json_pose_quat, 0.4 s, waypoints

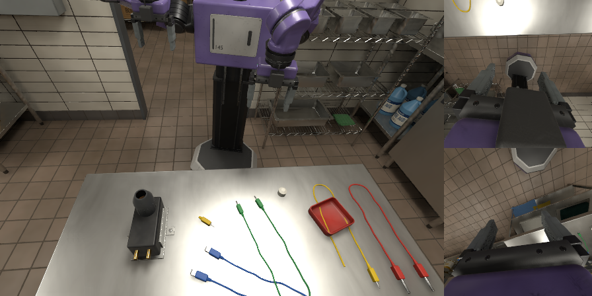R 351 -238 305, 0 0 -100, 0 100 0, 94. L 518 135 239, 0 0 -100, 0 -100 0, 94. Base. Camera 1043 53 595, -68 -5 -73, -13 99 5
{"right": {"position": [0.351, -0.238, 0.305], "rotation": [0.000, -0.001, 1.000, 0.000], "gripper": 0.094}, "left": {"position": [0.518, 0.135, 0.239], "rotation": [0.000, -1.000, 0.000, 0.000], "gripper": 0.094}, "base": [0.000, 0.000, 0.000]}

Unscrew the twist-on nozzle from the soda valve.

{"right": {"position": [0.351, -0.238, 0.306]}, "left": {"position": [0.518, 0.134, 0.239]}, "base": [0.029, 0.000, -0.024]}
